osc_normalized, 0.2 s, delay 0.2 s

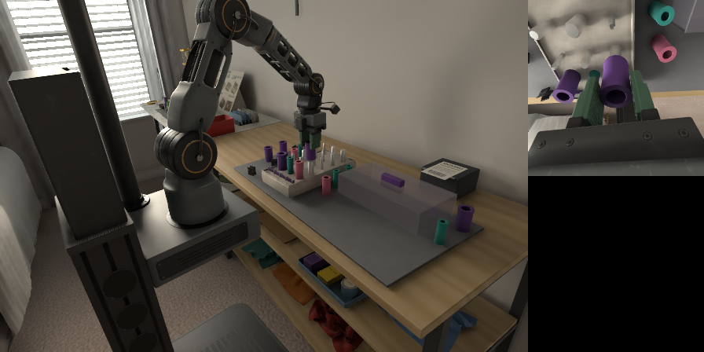R 489 33 158, 0 -1 -100, 2 -100 1, 35. Base. Camera -175 -673 510, 50 75 -43, 81 -59 -8

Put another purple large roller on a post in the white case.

[0.000, 0.001, -0.072, 0.000, 0.000, 0.000, 0.38, 0.000, 0.000, 0.000]
